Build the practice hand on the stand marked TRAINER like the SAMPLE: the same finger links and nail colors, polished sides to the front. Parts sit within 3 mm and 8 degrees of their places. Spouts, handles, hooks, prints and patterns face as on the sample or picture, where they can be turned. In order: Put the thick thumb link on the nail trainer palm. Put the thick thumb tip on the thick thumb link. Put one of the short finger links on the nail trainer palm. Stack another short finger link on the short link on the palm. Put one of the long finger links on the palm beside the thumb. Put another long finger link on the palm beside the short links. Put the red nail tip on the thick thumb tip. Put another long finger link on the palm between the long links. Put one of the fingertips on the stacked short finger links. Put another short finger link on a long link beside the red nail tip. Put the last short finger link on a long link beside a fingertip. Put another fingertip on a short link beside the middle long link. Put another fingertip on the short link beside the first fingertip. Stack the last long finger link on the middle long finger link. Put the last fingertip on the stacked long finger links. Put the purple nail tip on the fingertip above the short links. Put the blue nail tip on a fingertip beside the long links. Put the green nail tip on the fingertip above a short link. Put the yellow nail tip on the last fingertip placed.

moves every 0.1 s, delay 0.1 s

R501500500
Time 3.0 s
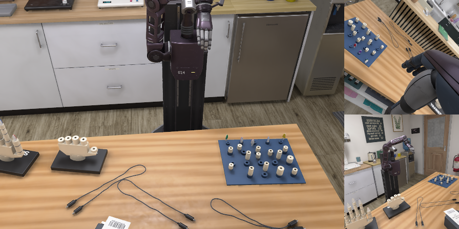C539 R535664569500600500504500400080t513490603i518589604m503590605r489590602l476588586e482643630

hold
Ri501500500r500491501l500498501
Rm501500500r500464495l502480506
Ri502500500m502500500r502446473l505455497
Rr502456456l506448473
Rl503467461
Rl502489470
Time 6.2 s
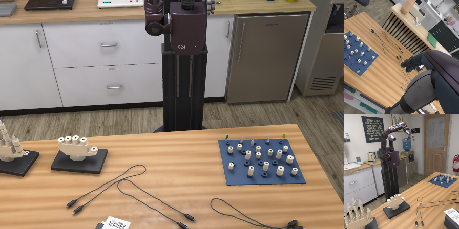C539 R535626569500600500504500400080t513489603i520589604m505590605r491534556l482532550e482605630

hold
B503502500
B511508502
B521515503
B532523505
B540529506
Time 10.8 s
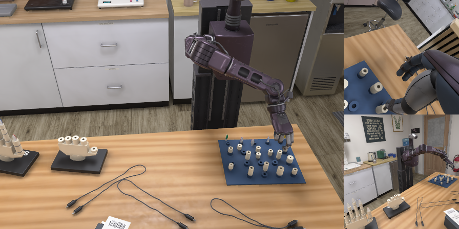C539 R600717473500600500534500406041t513512604i520566605m505566605r491534555l482533550e531653517

R506541485e508537491
R505534488500498500500
R503525493
R502517496
R501509499
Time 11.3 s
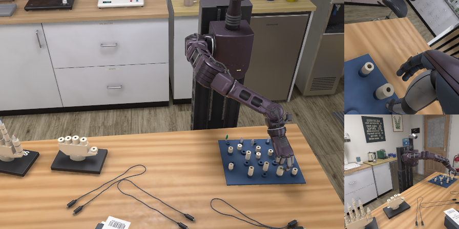C539 R602736466500600501537501407041t513512604i520566605m505566605r491534555l482533550e535669513

hold
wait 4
R501499501
R501499502
hold
hold
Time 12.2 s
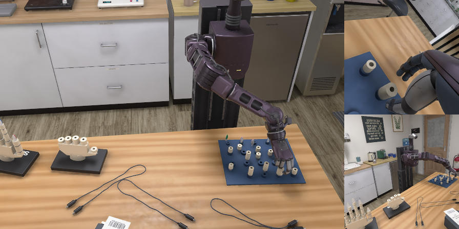C539 R602738465500600500537500407041t513512604i520566605m505566605r491534555l482533550e535670513

hold
R501506501t500507500i500494500m500494500
R501512501t500513500i500488500m500488500
R502515501i500488500m500488500e501517498
R501513501t500502500i500499500m500499500e499517498
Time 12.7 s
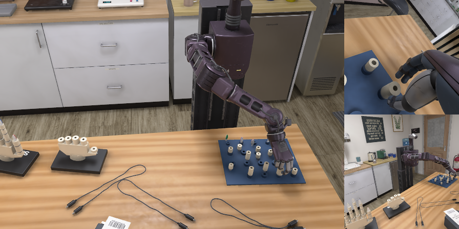C539 R603741465500600500537500407025t513520605i520558605m505558605r491534555l482533550e536672513

Rt501507498i499496499m500497499r500500499l501500499
Rt501513496i499494498m500494497r500500497l501500498
Rt501517495i499491498m500492497
R501500501t501514496l501500498
Rt502514496r500500498l501500498
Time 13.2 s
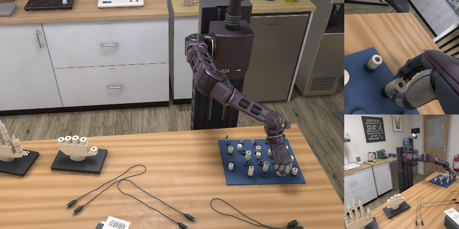C539 R603744466500600500537500407016t512526604i520555605m505554604r491534553l482533548e535676512

R501499501t502509498i499495499m500497500r500500498
R501491501r500500498l500500498
R499482500m500497499r500500498l500500498
R492472500r500500498
R482466500r500501498l500501498
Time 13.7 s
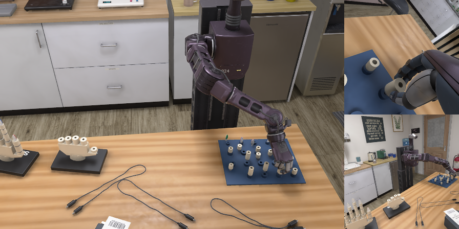C539 R602740465500600500537500407016t513526604i520555605m505554605r492533550l482533545e535674512

R467466499500501500500r500501498e465474503
R454469498e457476504
R445475498500502500500e450479507
R442480498501502500500t501511497i499493498m499496499r500501499l500501499e448485510
R440485498501502501500t502512496m499495498e450489512
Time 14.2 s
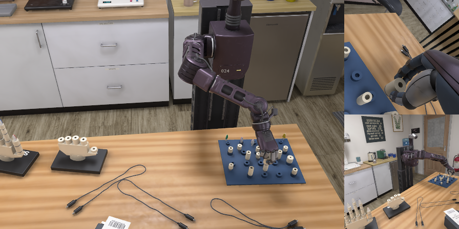C539 R584726464500600500536500407016t513526604i520555605m505554605r492534548l482534544e519664514

R439487498501502501500t502514496i499492498e449493515
R439489498501502501500t501509498i500494498m500497499r500501499e451495517
R439491498501503500500e453498519
R439492498500503500500e456499521
R439493499500503501500t502509497
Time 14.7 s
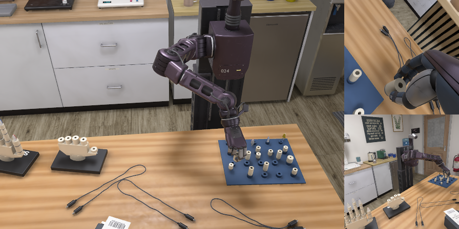C539 R555721463500600501532501405016t513525604i520555605m505553605r492536547l482535543e495661521

R439493500500503501500
R440494500501504501500
R439495502501504500500
R439496504500504500500e467505528
R439497507500504500500
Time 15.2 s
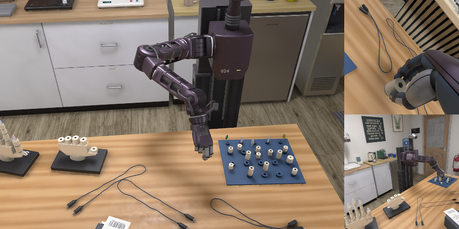C539 R526718463500600502527502404016t513525604i520555605m505553605r492536547l482535543e477663532

R440498509500504501500
R440498512500503501500t501510497
R439498513500502501500t501511497i499493498m500496499
R440498514500502500500
R440498514t502511497
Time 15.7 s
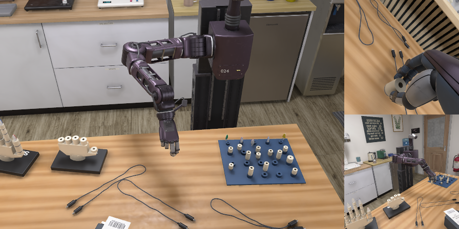C539 R498718467500600501522502403016t513526604i520555605m505553605r492536547l482535543e462667547

R441498514e483511529
R440498514e486509527
R440498514499501501500t502512497
R440498514t502511497
R441498514t502512496i498492498m500495498
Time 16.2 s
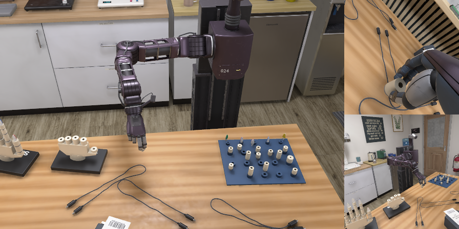C539 R469717473500600501521501402016t513526604i520555605m505553605r492536547l482535543e454673560

R440498514500500500500t502514496i498491498
R441498513t502515495m500494497
R441498513m500494498
R444498513
R450498512
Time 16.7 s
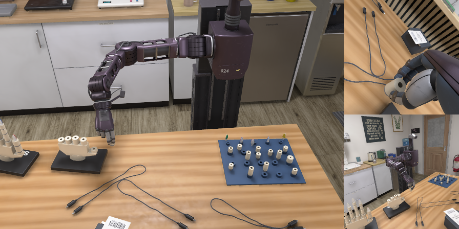C539 R441716479501600500521500402015t513526604i520555605m505553605r492536547l482535543e452676565

R458498510
R466500508
R478503506
R488506503
R496505502t502512496i499492497m500496498
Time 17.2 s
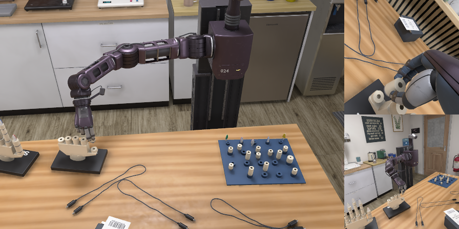C539 R424717483500600500521500402015t513526604i520555605m505553605r492536547l482535543e454675560

Rt501510498i499493498m500497499
Rt501510497
hold
hold
hold
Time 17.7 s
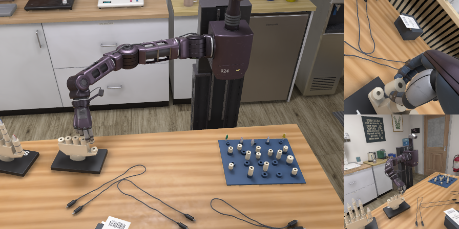C539 R423718483500600500521500402016t513525604i520555605m505553605r492536547l482535543e454676559

hold
hold
R503499500
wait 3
R502504502499500500500
R503509502498500501500
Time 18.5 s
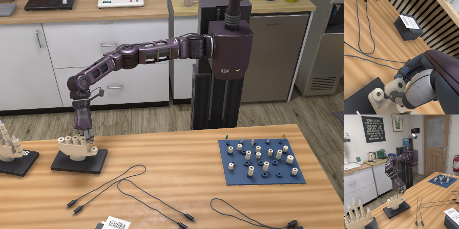C539 R423718483500600500521500402016t513525604i520555605m505553605r492536547l482535543e454676559

R503513503498500501500
R502514502498500501500
R502512502498500501500
R502509501
R502506501
